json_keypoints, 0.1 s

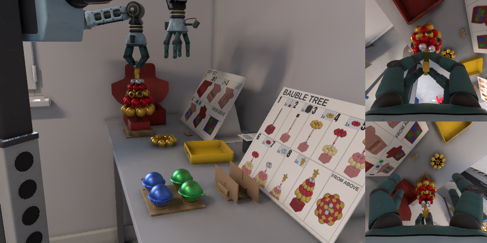R 497 -233 1112, 0 0 -100, -100 -9 0, 100, tips 19 -58 131, 19 58 131, -19 58 131, -19 -58 131. L 482 -40 1062, -1 0 -100, 30 -95 0, 5, tips 19 11 129, 19 -10 130, -19 -11 130, -19 10 130. Base. Camera -596 -904 1168, 83 49 -25, 51 -86 0
{"right": {"points": [497.0, -233.6, 1232.0, 556.6, -227.7, 1112.1, 437.5, -238.6, 1112.0], "thumb": [18.6, -58.1, 131.2], "index": [18.6, 57.7, 131.4], "middle": [-18.6, 57.6, 131.5], "ring": [-18.6, -57.6, 131.4]}, "left": {"points": [483.2, -40.1, 1181.6, 486.2, -52.3, 1061.6, 478.7, -28.1, 1061.7], "thumb": [19.0, 11.2, 129.3], "index": [18.6, -10.3, 129.9], "middle": [-18.6, -11.5, 130.4], "ring": [-18.6, 10.0, 129.9]}, "base": [0.0, 0.0, 0.000]}

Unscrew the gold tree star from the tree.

{"right": {"points": [496.7, -233.3, 1232.1, 556.4, -227.5, 1112.2, 437.2, -238.4, 1112.1], "thumb": [18.6, -58.1, 131.8], "index": [18.6, 58.1, 131.3], "middle": [-18.6, 58.0, 131.3], "ring": [-18.6, -58.0, 131.3]}, "left": {"points": [482.4, -40.4, 1181.8, 490.1, -46.4, 1061.8, 474.1, -34.5, 1061.8], "thumb": [18.9, -4.8, 121.3], "index": [18.6, 14.2, 114.5], "middle": [-18.6, 15.6, 113.9], "ring": [-18.6, -14.5, 114.4]}, "base": [0.0, 0.1, 0.000]}
